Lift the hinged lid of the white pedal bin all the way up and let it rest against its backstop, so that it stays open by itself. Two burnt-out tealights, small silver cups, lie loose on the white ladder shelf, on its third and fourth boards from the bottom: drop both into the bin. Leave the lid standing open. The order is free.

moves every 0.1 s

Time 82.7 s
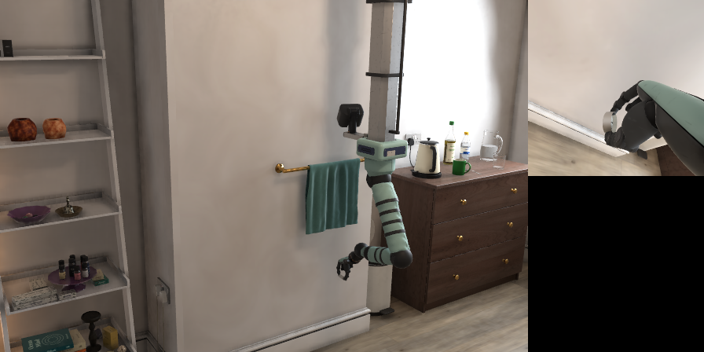C514 R613806928496599509458490590019t514524624i523570626m505545562r488543556l472540551e658737824

B502436501
B502438501
B501441501
B501443501
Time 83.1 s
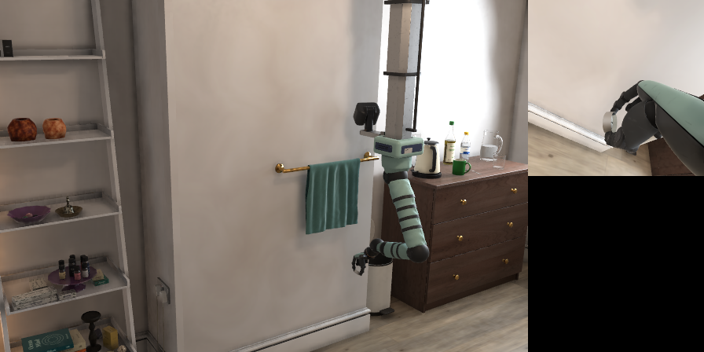C514 R636806943496599509458490590019t514524624i523570626m505545562r488543556l472540551e681737839

B501445501
B501448501
B502451501
B502453501
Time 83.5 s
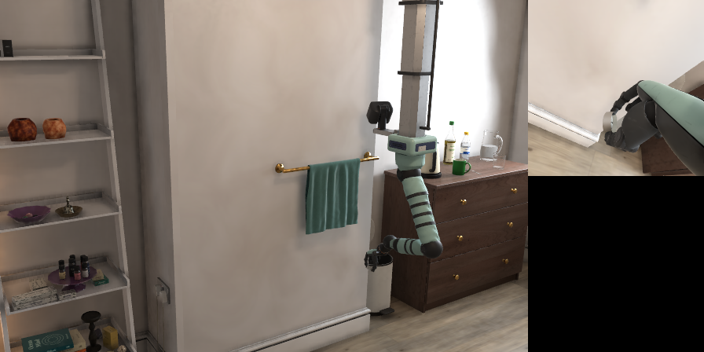C514 R654806955496599509457490590019t514524624i523570626m505545562r488543556l472540551e700737853

B501456501
B500460501
B501463501
B501466500
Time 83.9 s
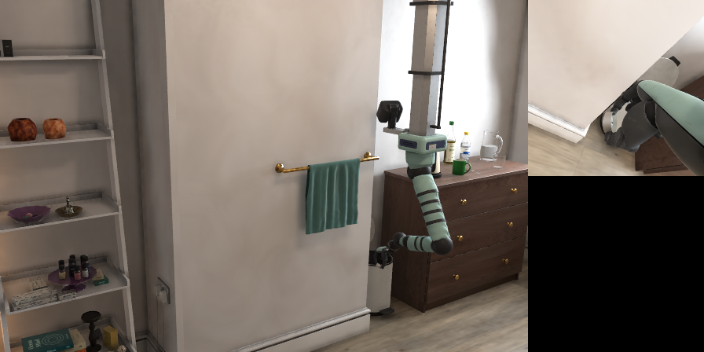C514 R669806965495599509457490590019t514524624i523570626m505545562r488543556l472540551e716737863

B501470500
B500473501
B500477501
B501481500
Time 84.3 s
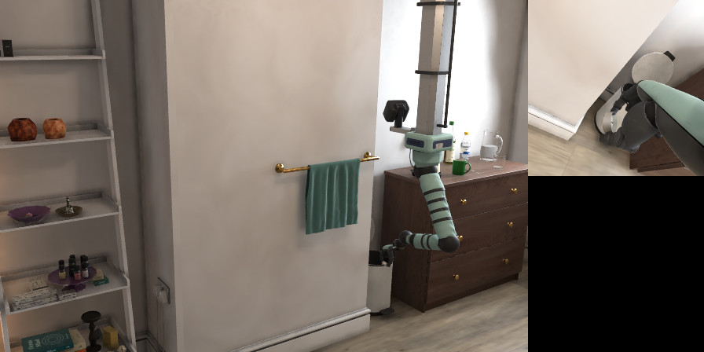C514 R678806971496599509457490590019t514524624i523570626m505545562r488543556l472540551e726737870

Rt503511498 B501484500
B500488500
B500492500
B500496500
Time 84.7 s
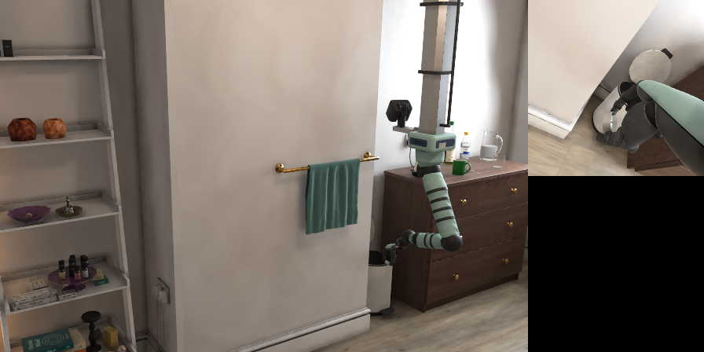C514 R682806974496599509457490590019t515523624i523570626m505545562r488543556l472540551e730737873

hold
hold
hold
hold
hold
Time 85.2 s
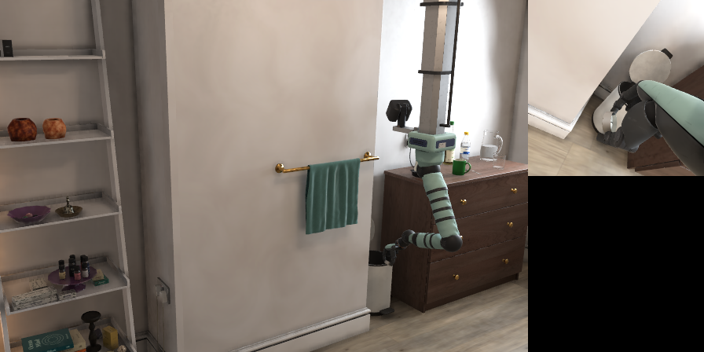C514 R682806974495599509457490590019t515523624i523570626m505545562r488543556l472540551e731737873

R502501512501503500500
R504503526502506500500
R505503539504508501500
R507504546504509501500
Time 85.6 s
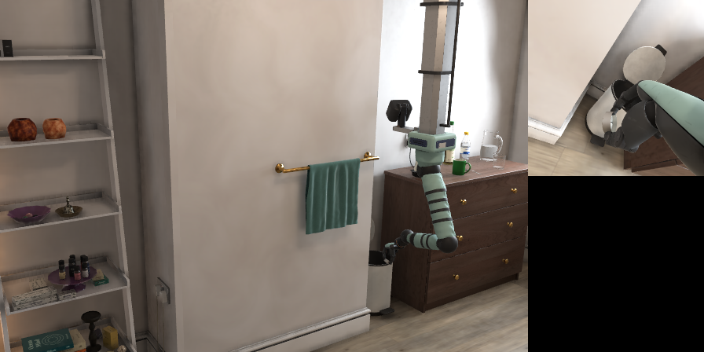C514 R683807982496599512463488592019t515523624i523570626m505545562r488543556l472540551e726741878

R508504548504508500500
R507503550504507500500
R507503550503506500500
R506503549503506500500
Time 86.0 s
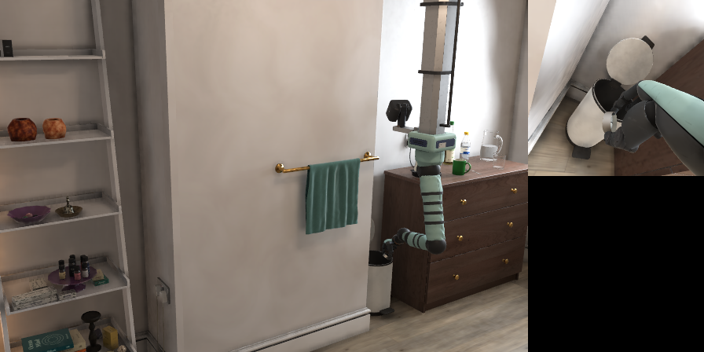C514 R686809999497598518475482595019t515523624i523570626m505545562r488543556l472540551e717748893

R505503549503505500500
R504503549502504500500
R502503550501503500500
R501504550500503500500
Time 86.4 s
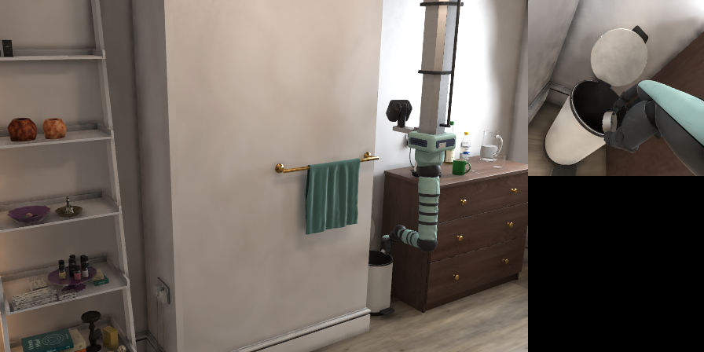C514 R688810999498598521481479596019t515523624i523570626m505545562r488543556l472540551e712752912

R500505550499503500500
R498507549498502500500
R497510547497502500500
R497513544495502500500
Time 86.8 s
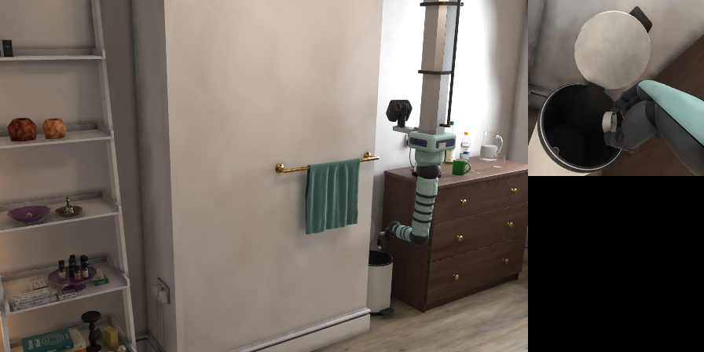C514 R688813999498598519484481597019t515523624i523570626m505545562r488543556l472540551e708751935

R498516536494501500500
R499518528494501499500
R500516518495501499500
R500512511496500500500t500508498i499491498
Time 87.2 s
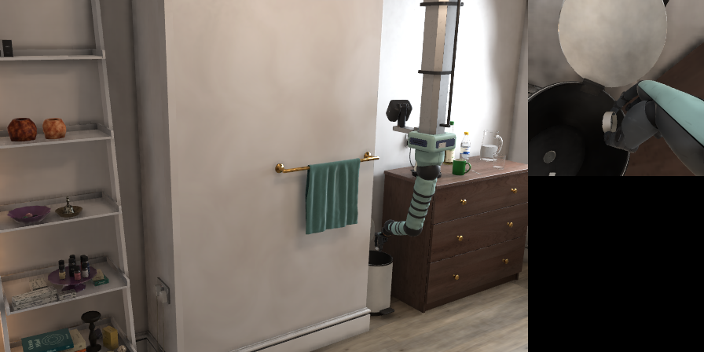C514 R687821999499600509486491599019t515523624i523570626m505545562r488543556l472540551e706746954

R500507504497500500500t500503500i500497500
R501502501t500499500i500501500
hold
Rt501499500i500501500
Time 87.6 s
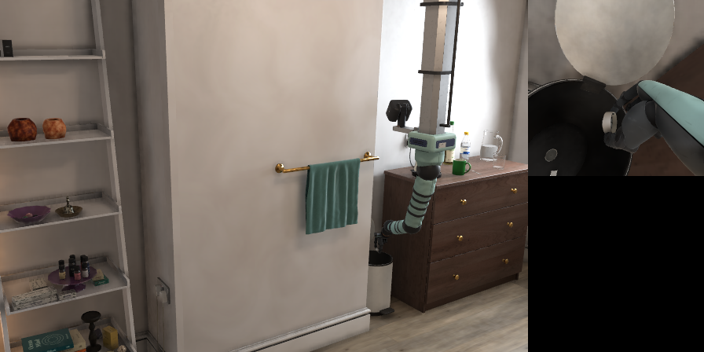C514 R687823999499600506486494599022t515522624i523571626m505545562r488543556l472540551e706745958

Ri500501500
Rt500497500i500503500
Rt500495500i500505500m500499503r500499503l500499502
Rm500499506r500498506l501498505
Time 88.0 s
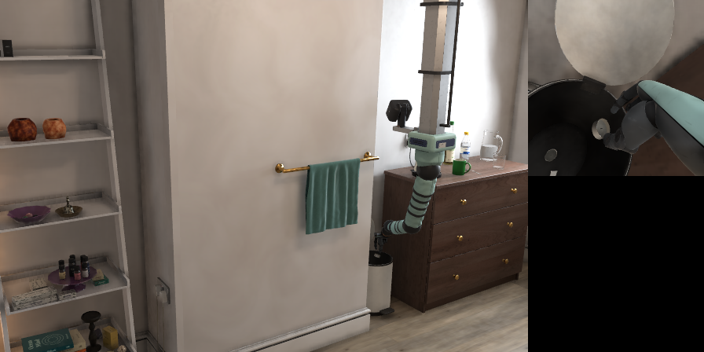C514 R687823999499600507486493599025t515519624i523574626m505545563r488542556l472540551e706745958

Rm500500507r500497507l501497505
Rm500500506r500499506l500498505
Rm500500506r500500504l500499504
Rl500500503
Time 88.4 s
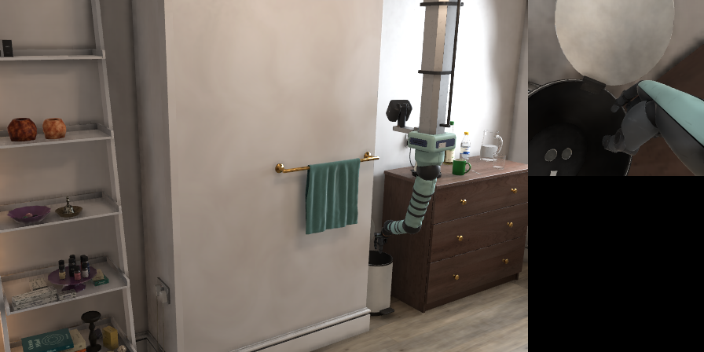C514 R687823999499600507486493599029t515517624i523577626m505544571r489540564l473537558e706745958

hold
Rm500500501r500500501
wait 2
R500492498502500500500t500497500i500503500
R500483494503500500500t500493500i501506500
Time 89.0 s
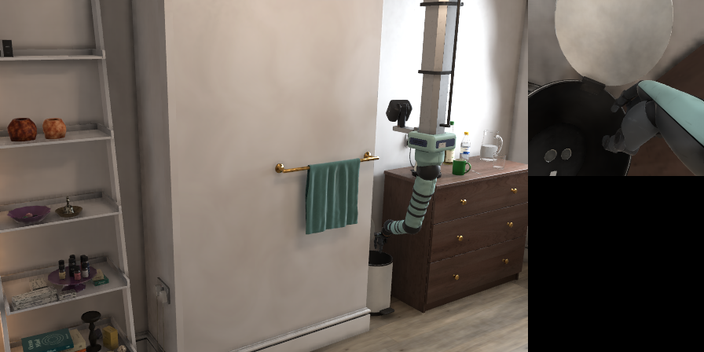C514 R687821999499600508486492599030t515516624i523577626m505544574r489540566l473537559e706746956

R501479485504501501500t500490500i501509500
R503477478504501501500t500489500i501510500
R504480468503500500500t500491500i501508500
R505484460502499500500
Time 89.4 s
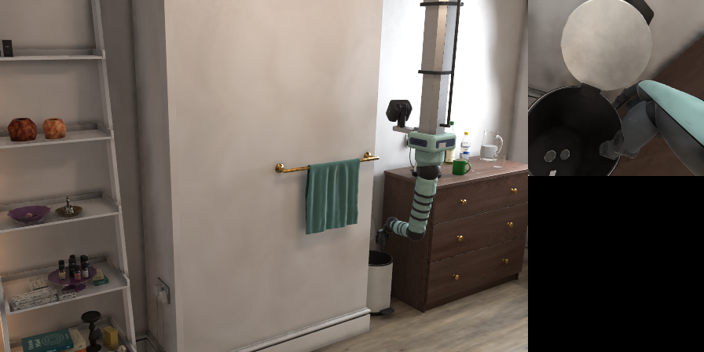C514 R688812999498599513487487598047t515504624i524589626m505544574r489540566l473537559e708750941

R506487453
R507489453
R506492461
R504494472
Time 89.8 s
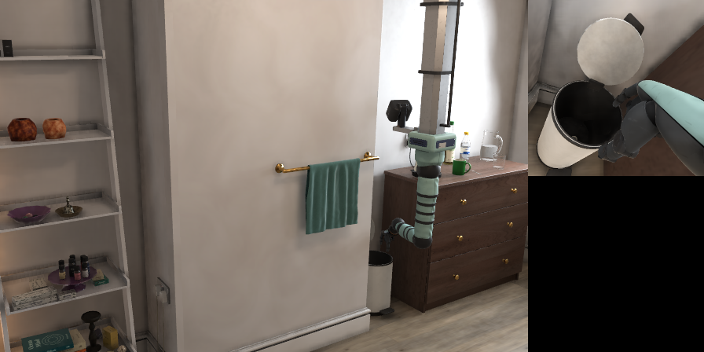C514 R690807999498599514486486598051t515501624i524590626m505544574r489540566l473537559e711752921

R502497486
R500499496
hold
hold
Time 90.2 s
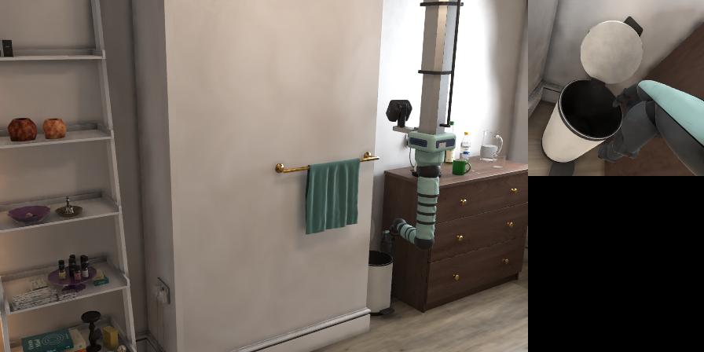C514 R691806999498599514486486598051t515501624i524590626m505544574r489540566l473537559e711752917

hold
hold
hold
hold
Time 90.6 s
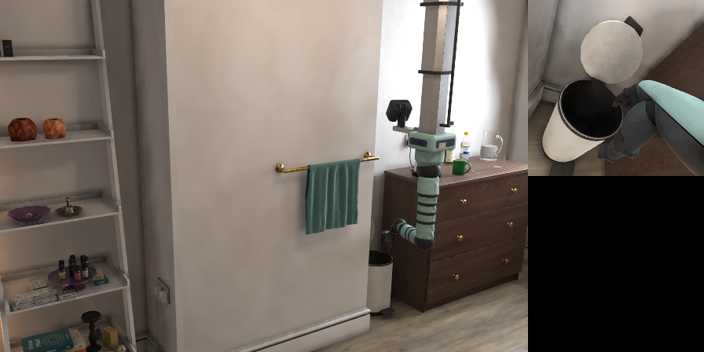C514 R691806999498599514486486598051t515501624i524590626m505544574r489540566l473537559e711752917

hold
hold
hold
hold
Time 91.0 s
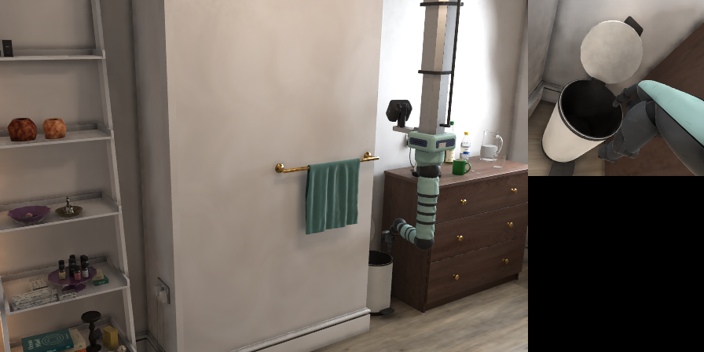C514 R691806999498599514486486598051t515501624i524590626m505544574r489540566l473537559e711752917

done
